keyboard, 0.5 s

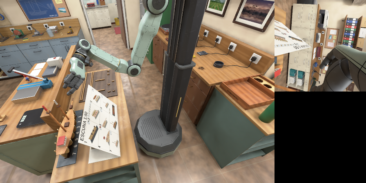R -395 411 487, -63 53 -57, 63 -8 -78, 38, tips 19 17 149, 20 95 150, 8 52 89, -13 48 80. Base. Camera 796, -5 68 73, 100 7 0

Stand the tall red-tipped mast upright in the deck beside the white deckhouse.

esc
